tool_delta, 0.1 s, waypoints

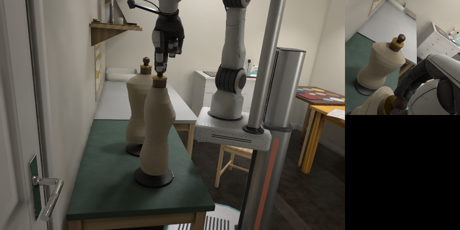R -35 139 954, 0 100 0, 3 0 100, 26, tips 22 42 177, 34 89 178, 8 91 178, -14 61 79, -31 59 72. Base. Camera 608, 3 32 95, 100 -8 0

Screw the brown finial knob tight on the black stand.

R498498500501501444507t499495500i500505500m500505500r500499501l501499501 B500500500
